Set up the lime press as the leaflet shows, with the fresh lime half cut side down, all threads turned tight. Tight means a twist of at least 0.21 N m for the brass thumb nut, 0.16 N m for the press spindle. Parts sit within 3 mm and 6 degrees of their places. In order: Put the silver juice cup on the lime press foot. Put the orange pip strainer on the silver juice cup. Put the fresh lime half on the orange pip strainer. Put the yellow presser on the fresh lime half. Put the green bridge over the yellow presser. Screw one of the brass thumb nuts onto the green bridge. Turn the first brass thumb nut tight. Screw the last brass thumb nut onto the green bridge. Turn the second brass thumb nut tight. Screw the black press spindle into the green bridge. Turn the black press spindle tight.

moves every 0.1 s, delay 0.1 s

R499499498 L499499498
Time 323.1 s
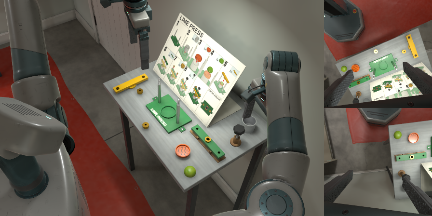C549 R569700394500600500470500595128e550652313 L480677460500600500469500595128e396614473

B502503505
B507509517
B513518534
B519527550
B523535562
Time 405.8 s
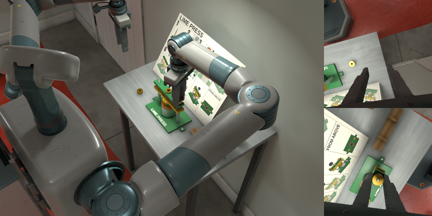C549 R514735459500600500441500420026e560662388 L456726531500600500456500590047e372665520

hold
hold
hold
R500499498500496500500
R500499498500478500500
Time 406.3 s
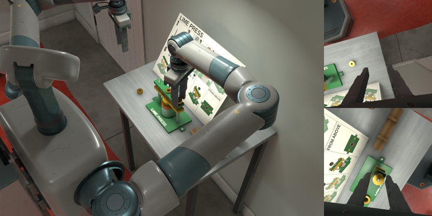C549 R514735459500600500441500420039e560662388 L456726531500600500456500590047e372665520

R500499498500457500500
R500500498500440500500
R500500498500432500500
R500500498500429500500
R500499499501428500500
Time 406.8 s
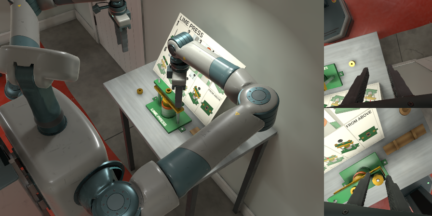C549 R514735459500600500500500400039e560663388 L456726531500600500456500590047e372665520

R500499499501427500500
R500499499500427500500
R499499498500427500500
R499499499500428500500
R499499499500428500500
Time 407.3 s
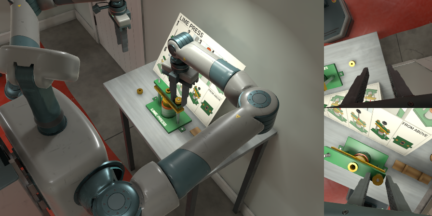C549 R514735459500600500583500444039e560666388 L456726531500600500456500590047e372665520

R500499499500428500500
R500499498500427500500
R500499498500427500500
R500499498500427500500
R500499499500428500500
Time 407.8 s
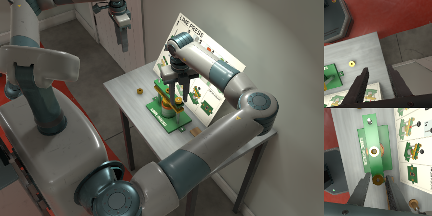C549 R514735459500600500593500538039e560669388 L456726531500600500456500590047e372665520

R500499499500428500500
R500499499500428500500e500501500
R500499498500427500500
R500499498500427500500
R500499498500427500500
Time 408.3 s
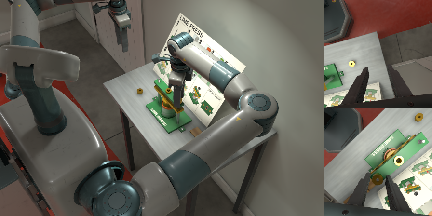C549 R514735459500600500530500595039e561670388 L456726531500600500456500590047e372665520

R500499499500428500500
R500499499500428500500
R499499499500431500500
R499499499500449500500
R499499499500470500500
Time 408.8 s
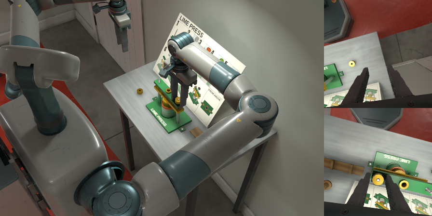C549 R514735459500600500438500578039e561671388 L456726531500600500456500590047e372665520

hold
R500499498500496500461
hold
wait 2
R500499499500504500500
R500499499500522500500
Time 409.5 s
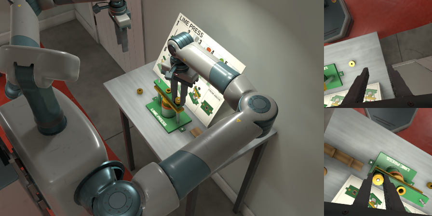C549 R514735459500600500419500559026e561671388 L456726531500600500456500590047e372665520

R500499499500544500500
R500499499500561500500
R500499499500570500500
R500499499500572500500
R500499499500573500500
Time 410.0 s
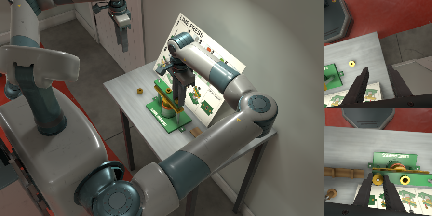C549 R514735459500600500461500592026e561671388 L456726531500600500456500590047e372665520

R500499499500573500500
R500499499500574500500
R500499499500574500500
R500499499500574500500
R500499499500574500500e498493502
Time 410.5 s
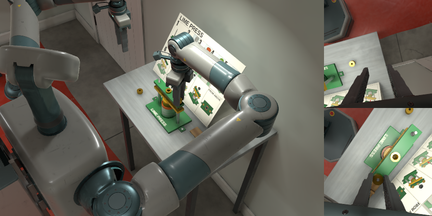C549 R514735459500600500556500583026e561670388 L456726531500600500456500590047e372665520

R500499499500574500500
R500499499500573500500
R500499499500573500500
R500499499500573500500
R500499499500574500500
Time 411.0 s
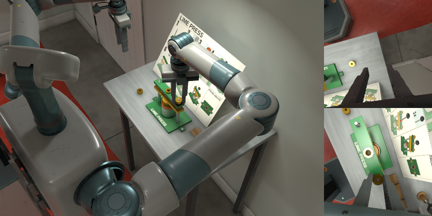C549 R514735459500600500600500498026e561667388 L456726531500600500456500590047e372665520

R500499499500574500500
R500499499500574500500
R500499499500574500500
R500499499500573500500
R500498499500573500500
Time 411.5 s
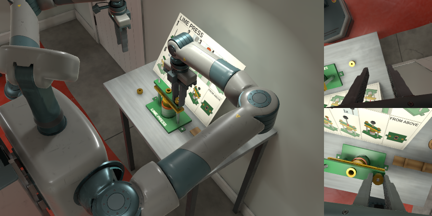C549 R514735459500600500561500421026e560666387 L456726531500600500456500590047e372665520

R500498499500570500500
R500498499500552500500
hold
hold
hold
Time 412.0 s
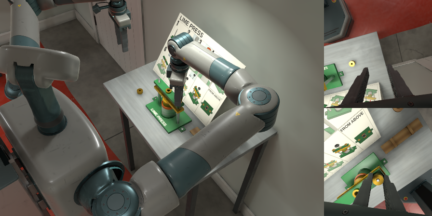C549 R514735459500600500475500403026e560664387 L456726531500600500456500590047e372665520

R500498499500503500500
hold
hold
R500498499500501500516
hold
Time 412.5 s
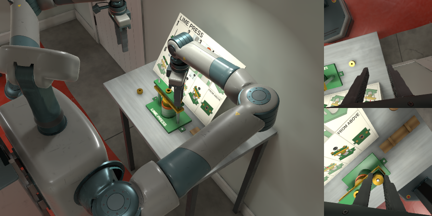C549 R514735459500600500471500404026e560663388 L456726531500600500456500590047e372665520

hold
hold
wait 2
R500491498500497500500 L503504493500497500500
R501483497500491500500 L507511486500494500500
R505476494501477500500 L514521477500489500500
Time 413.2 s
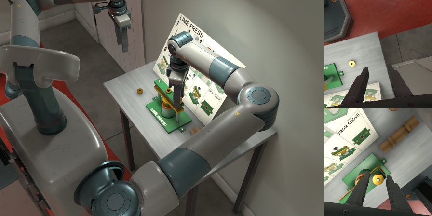C549 R514734459500600500472500404042e560663388 L457727530500600500455500589047e372665520

R511476489501461500500 L519529470500486500500
R521478480500449500500 L523536464500483500500
R530481471500444500500 L526541459500483500500
R539484462500444500500 L526544458500482500500e532511507
R545487456500445500500 L526545458500483500500e536510506
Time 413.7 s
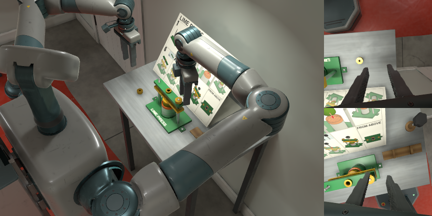C549 R519726455500600500520500402042e564660382 L463738520500600500440499580047e379668522

R547490455500445500500e527503448 L523544461500482499500
R547493455500444500500 L520543466500481499500
R547493456500444500500 L514537476500482499500
R547494455500445500500 L509530484500485499500
R548496454499445499500 L504519492
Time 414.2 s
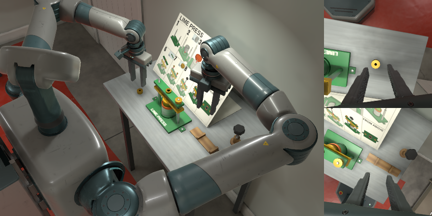C549 R539722436499600501586501448042e574661361 L473757506499600501421499561047e391672524

R548499454499444499500 L501509496500495500500
R542503459500443499500 L500502498500498500500
R535507466500443500500
R524511477500449500500
R514513486499457500500
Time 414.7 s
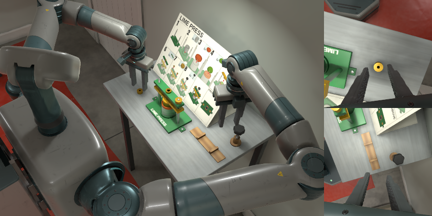C549 R556723421500600501598500521042e580666341 L473760504500600500417499556047e393674524

R506511493499472499500
hold
R500502498500494500500
hold
hold
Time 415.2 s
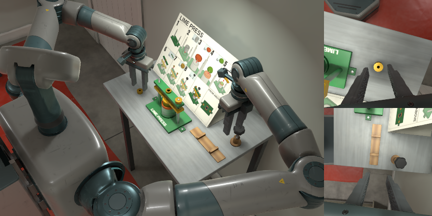C549 R558727419500600500586500550042e581669337 L473761504500600500417499556047e393674524

hold
L500508500500504500500
L499517500500507500500
L499525500
L499526499
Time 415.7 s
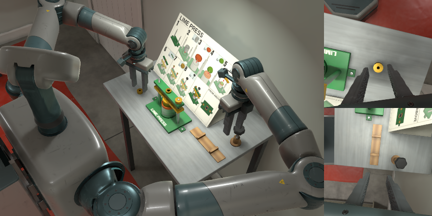C549 R558727418499600500586500551042e581670337 L473764505499600500419499559047e393675524

L500518499
L500510499
hold
L500500499500500499460
L499499499500500499460
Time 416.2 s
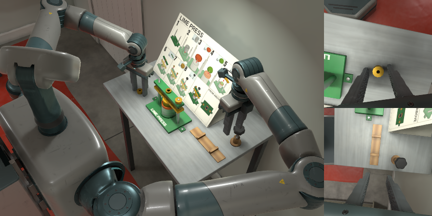C549 R558727419499600500586500551042e581670337 L473770505500600500421499561047e394678524

L499499499500500500464
hold
hold
hold
L500490499500498500500
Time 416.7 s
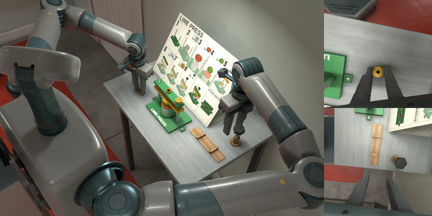C549 R558727419499600500586500551042e581670337 L473770505500600500421500561026e394678524

L500479499500494500500
L501463498500486500500
L503450497500477500500
L506440494500469500500e504474499
Re500498500 L511435490500463500500
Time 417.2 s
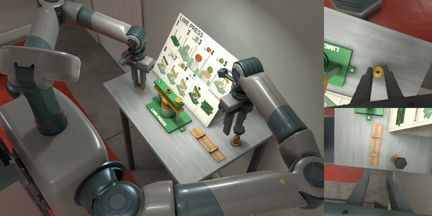C549 R558727419499600500586500551042e581670337 L474761505500600500414500551026e393675524

L518435484500459500500
L525438479500457500500
L532444474500458500500
L538451470500460500500
L541459468500461500500
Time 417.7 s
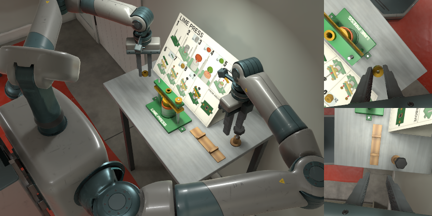C549 R558727418500600500586500551042e581669337 L481737499500600500400500500026e400663523

L540469468500461500500
L531484475500464500500
L520498482500470500500
L509505491500480499500
L503505496500489499500
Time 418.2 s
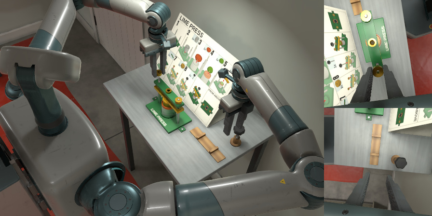C549 R559727418499600500586500551042e581669337 L495727488499600500414500449026e417656521

hold
hold
hold
hold
L499503499
L499508499
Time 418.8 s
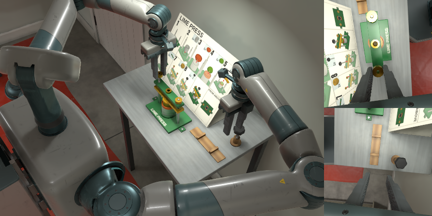C549 R558727418499600500586500551042e581669337 L496728488500600500418500443026e418656521

L499512499
L499513499
L499514499
L499513499
L500511499
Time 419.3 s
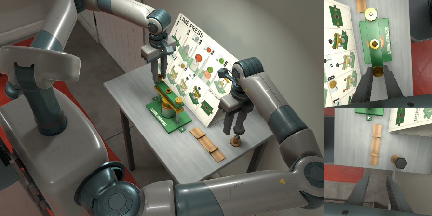C549 R558727418499600500586500551042e581669337 L496732488500600500418500443026e418658521

Le502502500
hold
hold
hold
hold
L500501499500522500500
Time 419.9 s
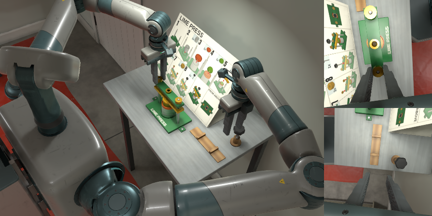C549 R558727418499600500586500551042e581669337 L496734488500600500418500443026e418659521

L500501499500544500500
L500501499500563500500e501506501
L500501499500570500500
L500501499500573500500
L500501499500574500500e503506500
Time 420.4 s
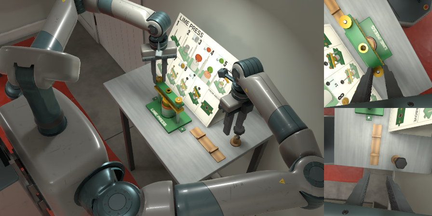C549 R558727418500600500586500551042e581669337 L496734488500600500400500493026e418660521

L500501499500574500500
L500501499500574500500
L500501499500574500500e503506500
L500501499500575500500
L500501499500575500500
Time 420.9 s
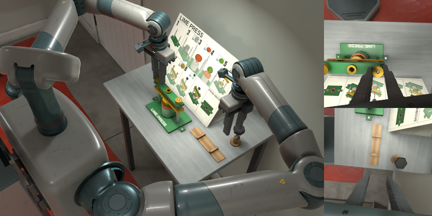C549 R558727418499600500586500551042e581669337 L496735488500600500439500580026e418663522

L500501499500575500500e503506500
L500501499500574500500
L500501499500574500500
L500501499500574500500e503506500
L500501499500574500500
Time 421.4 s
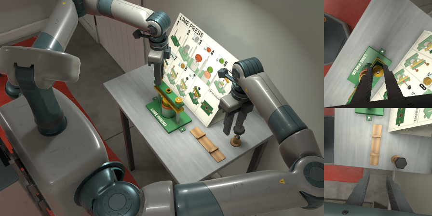C549 R558727418500600500586500551042e581669337 L496735488500600500534500594026e418664522

L500501499500574500500
L500501499500574500500e502503500
L500500499500575500500
L500500499501575500500
L500500499501575500500
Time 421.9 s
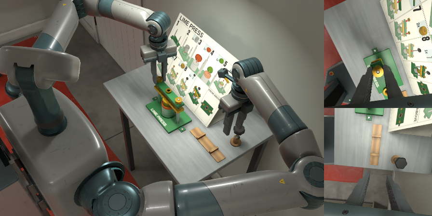C549 R558727418499600500586500551042e581669337 L496735488500600500597500523026e418666522

L500500499500574500500e503505500
L500500499500574500500
L500500499500574500500
L500500499500574500500e502504500
L500500499500574500500
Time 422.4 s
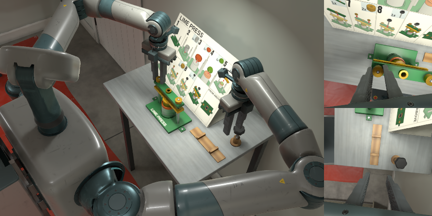C549 R558727418500600500586500551042e581669337 L496735488500600500572500431026e418668522

L500500499500574500500
L500500499500571500500e502504500
L500500499500553500500
hold
hold
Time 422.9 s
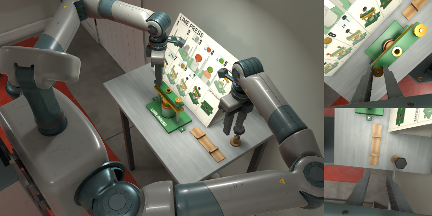C549 R558727418499600500586500551042e581669337 L495735488500600500493500400026e418669522

hold
hold
hold
L500500499500500500513
hold
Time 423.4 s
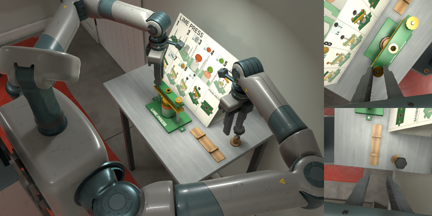C549 R558727418499600500586500551042e581669337 L495735488500600500475500403026e418669522

hold
L500499499
L500499499500496500500
L500499499500478500500
L499499499500457500500
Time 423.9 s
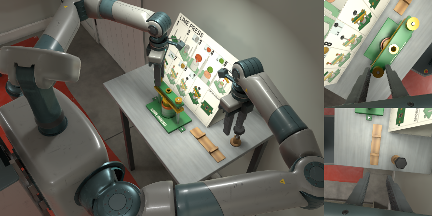C549 R558727418499600500586500551042e581669337 L496735488500600500477500403039e418669522

L499499499500440500500e500498500
L499499499500432500500
L499499499501429500500
L499499499501428500500e503496499
L500499499501427500500
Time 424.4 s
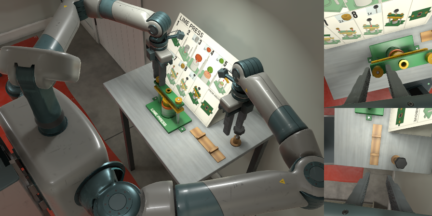C549 R558727418499600500586500551042e581669337 L496735488500600500554500416039e418668522

L500499499500427500500
L500499499500427500500e500496500
L499499499500428500500
L499499499500428500500
L499499499500428500500
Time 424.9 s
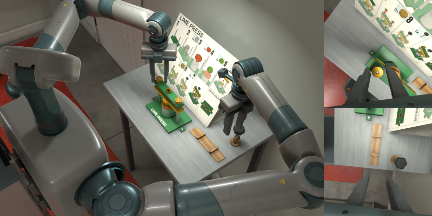C549 R558727418499600500586500551042e581669337 L496735488500600500600500498039e418667522

L499499499500427500500e502496499
L499499499501427500500
L499499499500427500500
L500499499500428500500e502494499
L500499499500428500500
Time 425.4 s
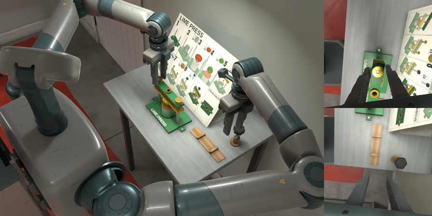C549 R558727418499600500586500551042e581669337 L496735487500600500557500582039e418665522

L500499500500428500500
L499499499500427500500
L499499499500427500500
L499499499500427500500e502496499
L499499499500428500500
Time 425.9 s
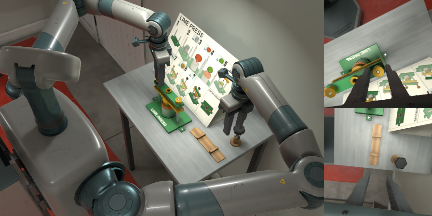C549 R558727418499600500586500551042e581669337 L496735488500600500463500593039e418664522

L499499499500428500500
L500499499500431500500e502495499
L500499499500449500500
hold
L499499499500488500500
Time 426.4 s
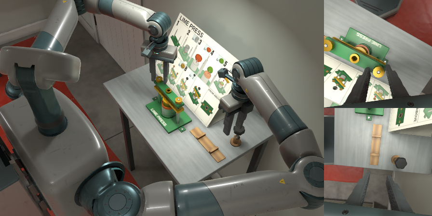C549 R558727418499600500586500551042e581669337 L496735488500600500405500531039e418661521

L499499499500496500461
hold
hold
hold
L500499499500504499500
L500499499500522499500
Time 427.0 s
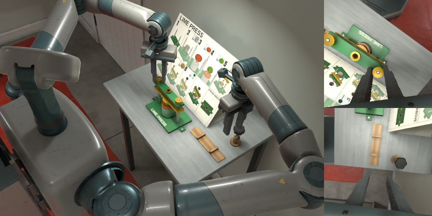C549 R558727418500600500586500551042e581669337 L496735488499600500403499525026e418661521

L500499499500544499500
L500499499500561500500e503504500
L500499499500569500500
L500499499500571500500
L500499499500572500500
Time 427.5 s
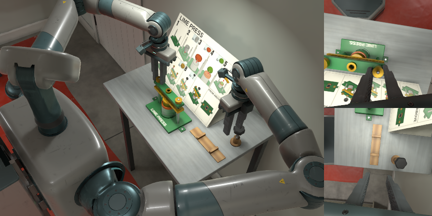C549 R558727418499600500586500551042e581669337 L495735488499600500430499571026e418662522

L500499499500573500500e503505500
L500499499500573500500
L500499499500573500500
L500499499500573500500e502504500
L500498499500573500500
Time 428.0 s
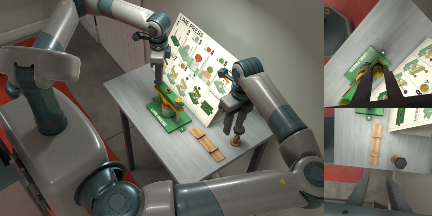C549 R558727418500600500586500551042e581669337 L495735488500600501520500598026e418664522

L500498499500573500500
L500498499500573500500
L500498499500573500500e502504500
L500498499500573500500
L500498499500573500500
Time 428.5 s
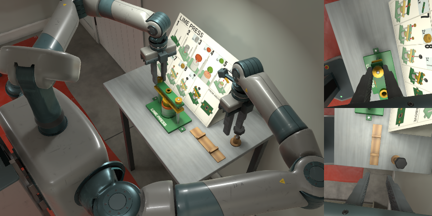C549 R558727419499600500586500551042e581669337 L496735488500600500593500537026e418666522

L500498499500573501500e503503500
L500498499500573501500
L500498499500573500500
L500498499500573500500e502504500
L500498499500573500500
